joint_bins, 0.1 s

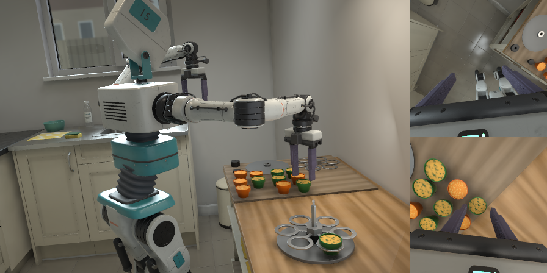R joints 64 92 -68 99 90 -86 15, 359 -534 933, -1 0 -100, -14 -99 0, 64. L joints 126 27 -99 91 -58 97 -116, 428 104 1166, 0 0 -100, 0 -100 0, 128. Torso joints 384. Base. Camera -697 -1199 1373, 65 73 -22, 73 -68 -8

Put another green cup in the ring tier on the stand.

128 127 128 128 128 128 128 127 128 128 128 128 128 128 128 255 128 128 128 128
